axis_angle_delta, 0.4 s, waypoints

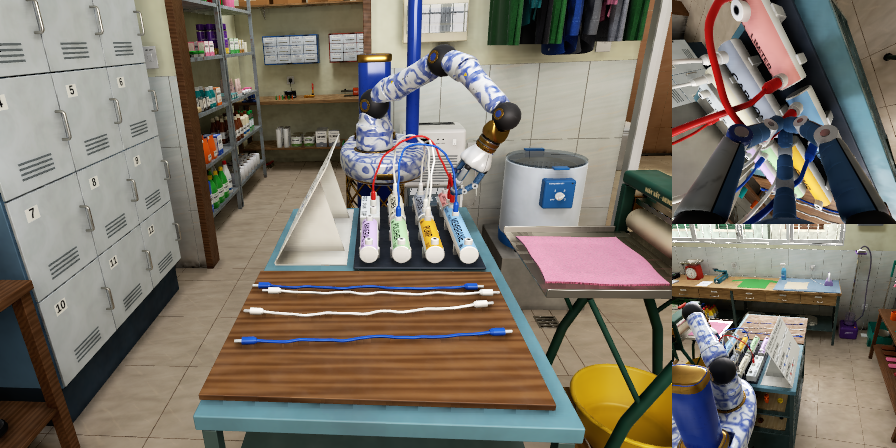R 485 244 921, -18 -45 -87, 85 37 -37, 0, tips 0 -8 148, 5 3 146, -8 6 148. Base. Camera 1814 15 1345, -92 -9 -37, -8 100 -4

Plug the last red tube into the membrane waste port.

position: 0.0 0.2 -1.4; rotation: 0.34 0.94 0.06 0.2; gripper: 0.0; thumb: 0.0 0.8 -0.3; index: -0.7 -0.4 -0.4; middle: 0.8 -0.7 -0.5
base: 0.0 0.0 0.0
